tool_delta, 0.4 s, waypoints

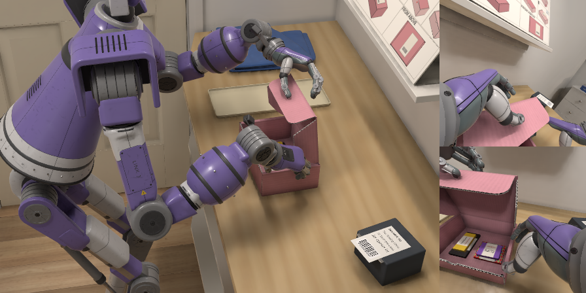R 164 1183 1434, -10 88 46, 99 3 16, 57, tips 15 11 124, 21 82 125, 4 83 125, -12 83 122. L 215 1042 1571, 6 55 -84, -99 13 2, 48, tips 17 -13 124, 21 -76 125, 4 -76 125, -13 -76 122. Base. Camera 2023, 0 61 79, 100 0 0

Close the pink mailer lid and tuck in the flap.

R497499510500499499497t494503500i500500500m500499500r500500500 L496543516518484526489t498491500i500504500m500502500r500502500 B500500500
